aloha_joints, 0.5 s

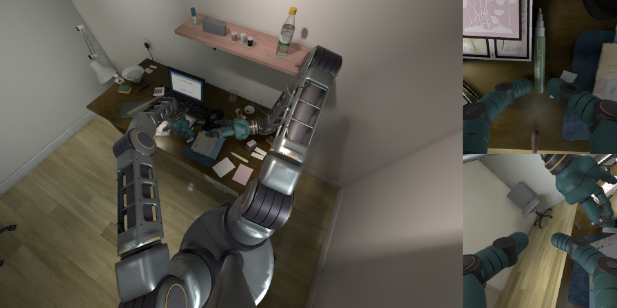R joints 62 47 4 114 65 71 -40, 543 -346 255, 61 78 -14, 51 -52 -69, 35, tips 0 -33 231, 37 164 206, 0 30 234, -37 165 206. L joints -21 92 11 43 -34 55 64, 790 -266 31, 3 -6 -100, -93 -37 0, 23, tips 0 27 232, 37 -164 207, 0 -25 234, -37 -164 207. Torso joints 183. Camera 25 -48 1115, 34 -30 -89, -66 -75 0
[-0.361, 1.601, 0.193, 0.750, -0.590, 0.960, 1.120, 0.12, 0.000, 0.027, 0.232, 0.037, -0.164, 0.207, 0.000, -0.025, 0.234, -0.037, -0.164, 0.207, 1.075, 0.824, 0.066, 1.984, 1.136, 1.239, -0.690, 0.17, 0.000, -0.033, 0.231, 0.037, 0.164, 0.206, 0.000, 0.030, 0.234, -0.037, 0.165, 0.206, 0.183]

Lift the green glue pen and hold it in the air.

[-0.361, 1.601, 0.190, 0.755, -0.590, 0.952, 1.123, 0.12, 0.000, 0.028, 0.232, 0.037, -0.164, 0.207, 0.000, -0.025, 0.235, -0.037, -0.164, 0.207, 1.075, 0.824, 0.066, 1.983, 1.135, 1.239, -0.689, 0.18, 0.000, -0.034, 0.232, 0.037, 0.165, 0.207, 0.000, 0.031, 0.234, -0.037, 0.165, 0.207, 0.183]
